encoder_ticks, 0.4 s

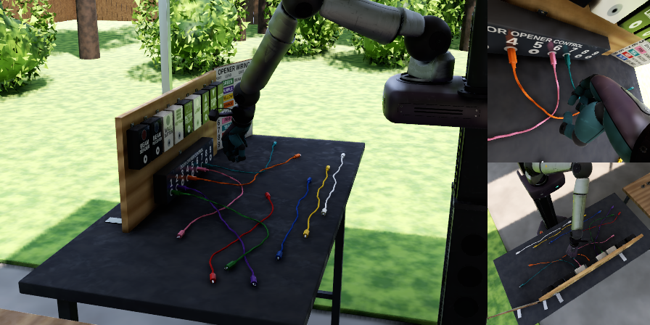R joints -28 72 -36 89 34 16 27, 579 -37 79, -22 4 -97, 72 -67 -19, 5, tips 17 33 106, 18 61 108, 6 43 74, -10 40 66, -21 39 59. Torso joints 903. Base. Camera 82 1642 645, 26 -92 -31, -96 -27 0
1726,2873,1635,3062,2430,2235,2353,5,17,33,106,18,61,108,6,43,74,-10,40,66,-21,39,59,903,0,0,2048

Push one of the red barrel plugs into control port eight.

1629,2880,1612,3133,2355,2164,2283,5,16,33,106,18,61,108,6,44,75,-10,40,66,-21,39,59,903,0,0,2048
